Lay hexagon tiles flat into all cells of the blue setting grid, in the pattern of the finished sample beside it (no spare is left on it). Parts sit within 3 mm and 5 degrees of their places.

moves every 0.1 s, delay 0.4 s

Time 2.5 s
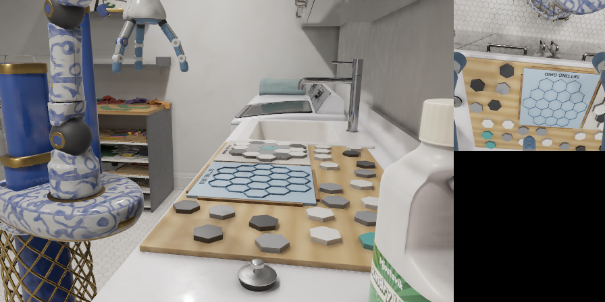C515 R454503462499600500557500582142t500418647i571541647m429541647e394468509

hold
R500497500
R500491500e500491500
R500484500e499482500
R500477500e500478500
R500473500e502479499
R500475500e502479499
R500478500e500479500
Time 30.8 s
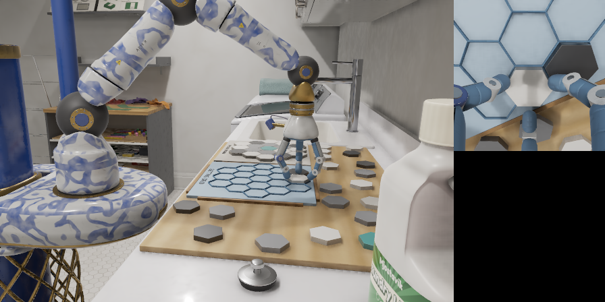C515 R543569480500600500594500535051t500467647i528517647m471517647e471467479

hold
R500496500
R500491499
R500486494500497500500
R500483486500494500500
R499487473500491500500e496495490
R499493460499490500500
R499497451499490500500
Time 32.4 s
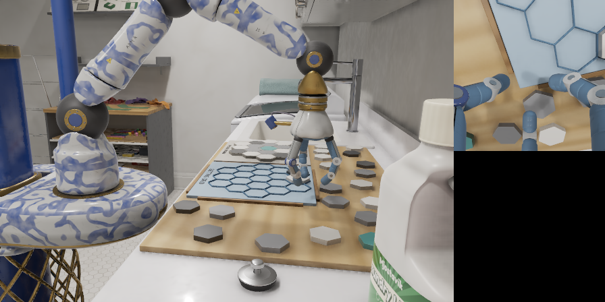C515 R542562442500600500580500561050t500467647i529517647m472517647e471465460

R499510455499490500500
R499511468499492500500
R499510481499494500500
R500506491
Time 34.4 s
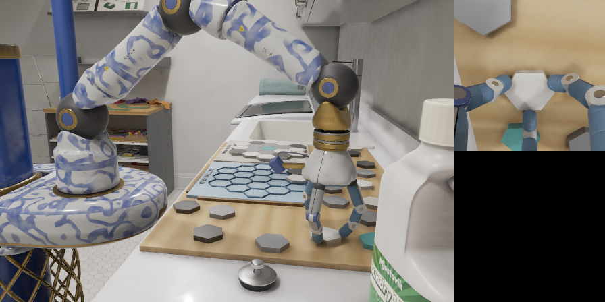C515 R541572405500600500561500579045t500470648i526516647m473516647e477474443

hold
hold
hold
Rt500504499i493496498m507496498
Rt500505499i492495497m508496497
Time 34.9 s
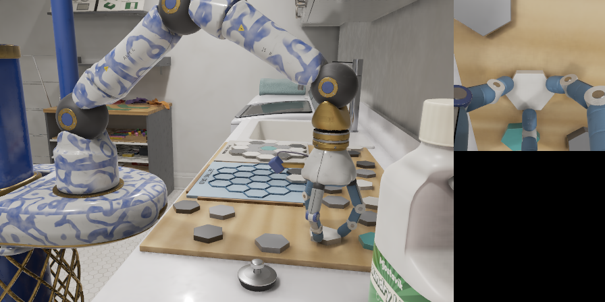C515 R541572406500600500561500579038t500474645i524514646m476514646e477474443

Ri490495497m509495497
Rt500507498i489494496m510494496
R500501500i488494495m511494495
R500500500t500508497i487493495m513493495
Rt500509496i486492494m514492494
R500498500
R500495500t500511496i484491493m516491493
R500490503500499500500t500512495i483491492m517491492
R500485509500496500500t500513495i482490492m518490492
R500484520500493500500t500514495i481490491m519490491
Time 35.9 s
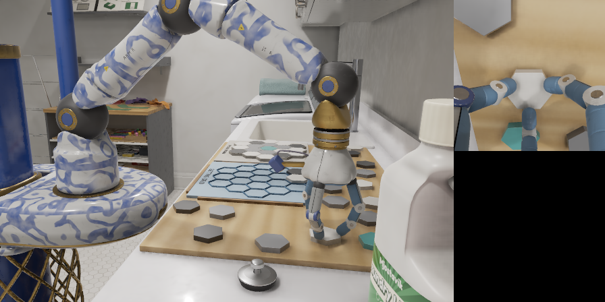C515 R541572406500600500561500579037t500475645i523513646m476513646e477474443

R499487533500491500500t500515494i480489490m520489490
R499492544500490500500i479488489m521488489
R499496550500490500500t500516493i478488489m522488489
R499499553500490501500m521488489
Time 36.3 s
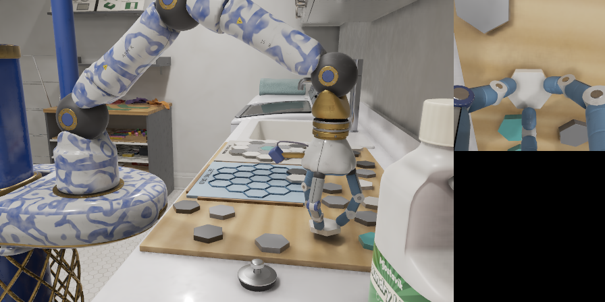C515 R541566410500600500556500583037t500475646i523513646m476513646e474471445

R499500554500490501500t500513495i482490492m518490492
R499501555501490500500
R498500555501490500500
R498499552500490500500
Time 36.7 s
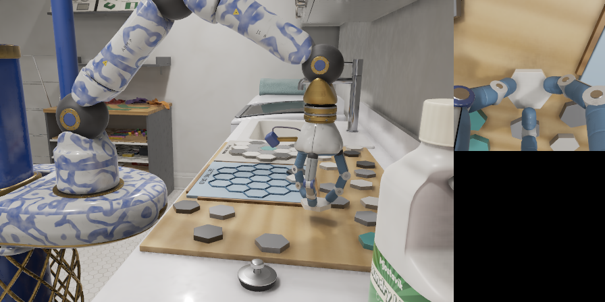C515 R541564431500600499543501590037t500475646i523513646m476513646e471466454

R499500547500490500500
R499501538501491500500
R499504525501492501500
R500504513
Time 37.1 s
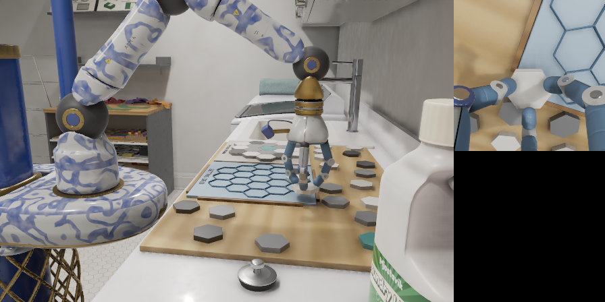C515 R540564454500600499529501596037t500475646i523513646m476513646e469463462

R500502505500498500500
hold
hold
hold
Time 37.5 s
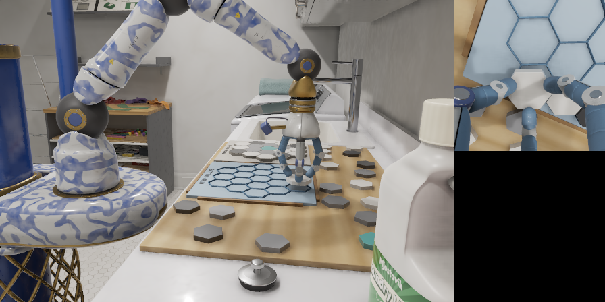C515 R540566466499600500518500598036t500475646i523513646m476513646e469463466

R501501500
R500503501
R500506501
R500507501
R500506500
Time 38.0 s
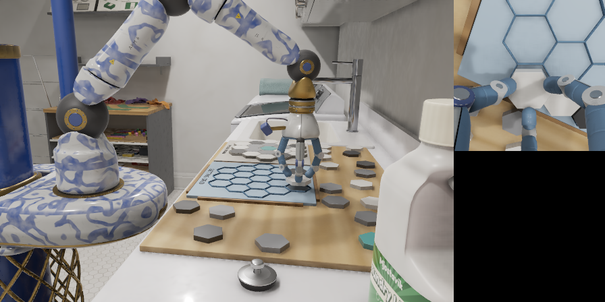C515 R540566466500600500517500598036t500475646i523513646m476513646e469464466

R500505500m517491492
Rt500508496i488493494m512493494
Rt500499499i497499498m503499498
Rt500493501i504503500m496503500
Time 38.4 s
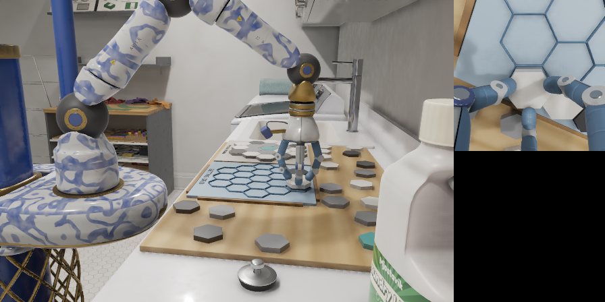C515 R540568467500600500517500598036t500475646i523513646m476513646e470464466

Rt500492502i506504501m495504501
Rt500493501i506504501m494504501
Rt500497500i503502501m497502501
hold
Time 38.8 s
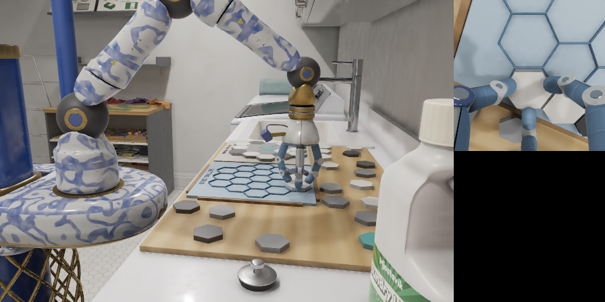C515 R540570467500600500517500598037t500474645i523513646m476513646e471465466

hold
hold
R500495500
R500491500500501500500
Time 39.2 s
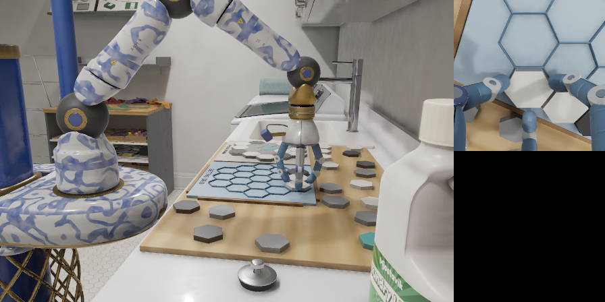C515 R540569467500600500517500598051t500467646i529517647m471517647e470465466

R503488500500505500500
R507488501500511500500
R514491502500515500500e506506508
R521496502500517500500
R527501503500519500500
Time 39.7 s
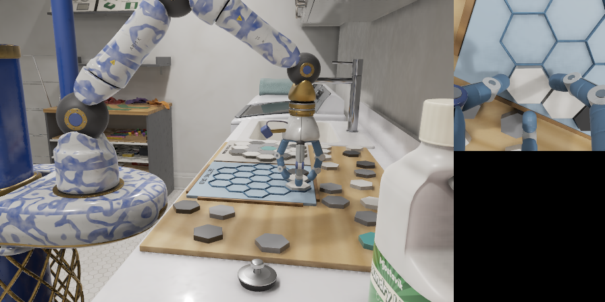C515 R541566467500600500521500598051t500467646i529517647m471517647e470464466

R529504503500519500500
R527506502500519499500
R524508502500518499500
R518508502501515499500
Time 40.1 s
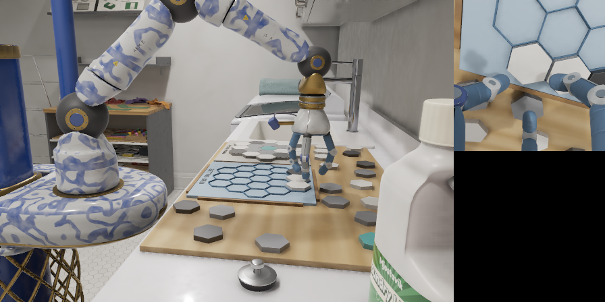C515 R549564468500600500544501590051t500467646i529517647m471517647e475469469

R511508502501511500500
R504504500500506499500
R501501500
hold
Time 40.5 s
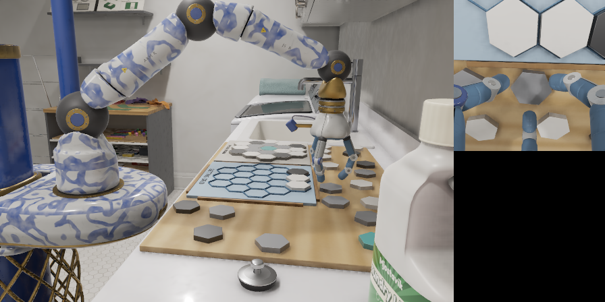C515 R560567468500600500566500575051t500467646i529517647m471517647e483478471

R500500500500500500500
hold
hold
R500503500
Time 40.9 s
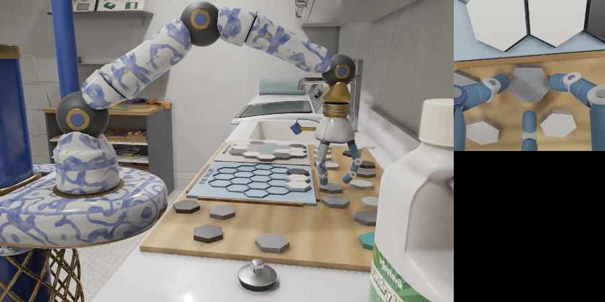C515 R561568468500600500570500571051t500467646i529517647m471517647e484479471

R500507499500501500500
R500509499
R500508500t500503500i497498500m503498500
R500506500t500505500i495497500m505497500
R500503500i495497500
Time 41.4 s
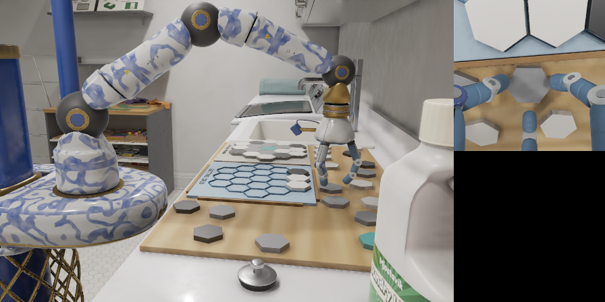C515 R561570468500600500571500571051t500467646i529517647m471517647e484480471

R500501500t500501500i499499499m501499499
Rt500505498i492495497m508495497
hold
R499500500t500506498i491495497
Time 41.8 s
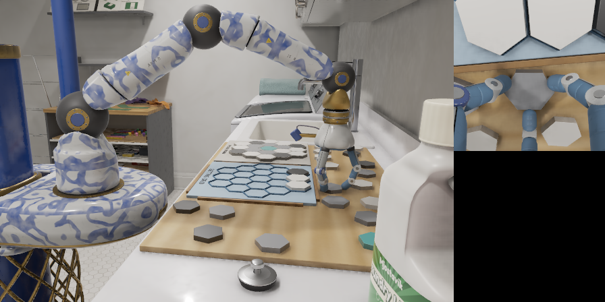C515 R561572468500600500571500570045t500469647i526515647m474515647e485481471

hold
Ri493496498
Rt500503499i494496498m506497498
Rt500503500i493496498m508496498
Rt500504499i492496497m509496497
R500502500t500505499i490495497m510495497
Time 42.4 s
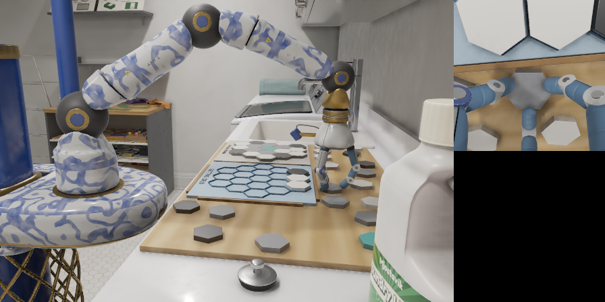C515 R561572468500600500571500570037t500474645i523513646m476513646e484480471

Rt500506498i489494496m511494496
R500501500t500507498i488494495m512494495
Rt500508497i487493494m513493494
R500500500t500509497i486493494m514493494
R500498500i485492493m515492493
R500496500t500510496i484491492m517491492
R499493500500501500500t500512496i483491492
R495488503500504500500t500513495i482490491m518490491
R489485507500508500500i481490491m519490491
R479486514500511500500t500515494i480489490m520489490
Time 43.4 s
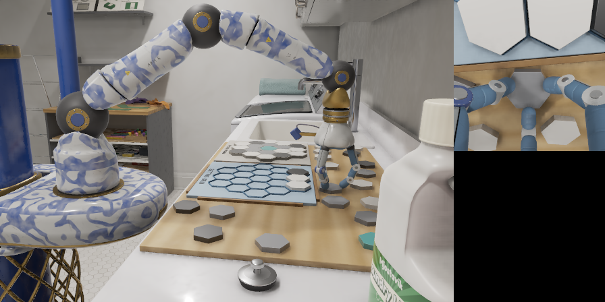C515 R561571468500600500571500570037t500473646i523513646m477513646e484480471

R470489521500513500500i479489489m521488489
R462494526500513501500t500516493i478488488m522488488
R460498528500513501500t500517493i477487488m523487488
R462499526500513501500t500518492i476487487m524487487
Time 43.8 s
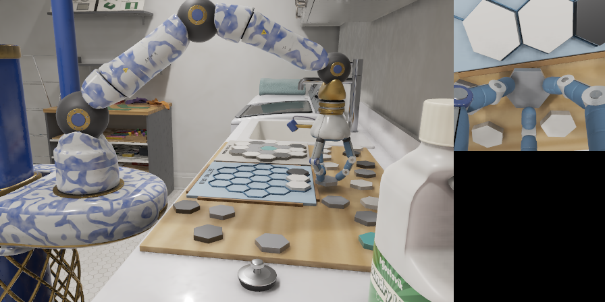C515 R556566472500600500578500562037t500473646i523513646m477513646e479474474

R466500523501513500500t500519492i475486486m525486486
R475503517501511500500
R486504510500508501500
R494503505500504501500
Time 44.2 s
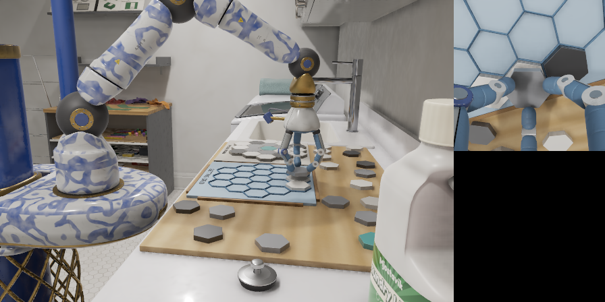C515 R540564483500600500589500546037t500473646i523513646m477513646e467464479

R498501501500501501500
hold
hold
R501502501
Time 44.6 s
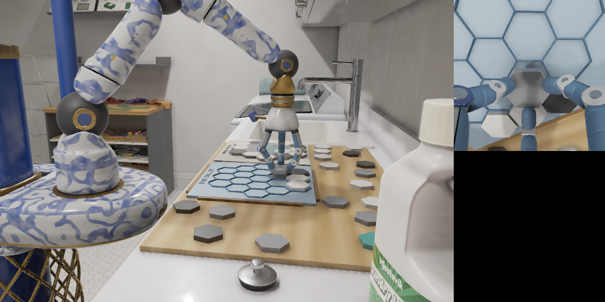C515 R532566489500600500594500534037t500473646i523513646m477513646e462461482

R502504502500501500500e502503505
R502505501e502503505
R501506500
R500506499
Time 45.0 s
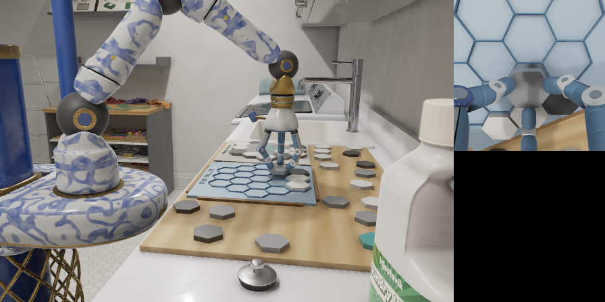C515 R532566489500600500594500534037t500473646i523513646m477513646e463461482

R500504500i476486486
Rt500513495i482490491m518490491
Rt500502499i495498498m505498498
Rt500495500i505503500m496503500
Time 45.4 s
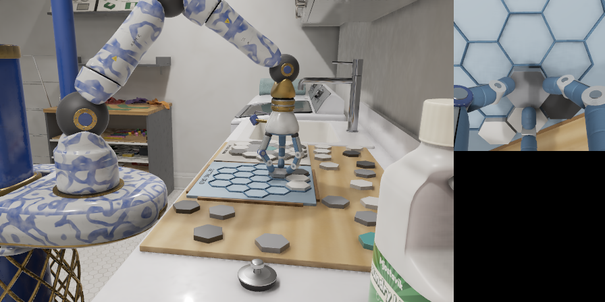C515 R533569489500600500594500533037t500473646i523513646m477513646e464463483

Rt500493501i506504501m494504501
Ri507505501m493505501
Rt500497501i504503501m496503501
hold
hold
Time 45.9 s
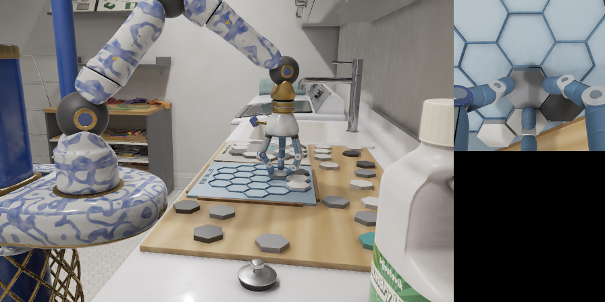C515 R533569489500600500594500533039t500471646i524513646m476513646e464463483

hold
R500496500
R499491499
R495487496
R490485492
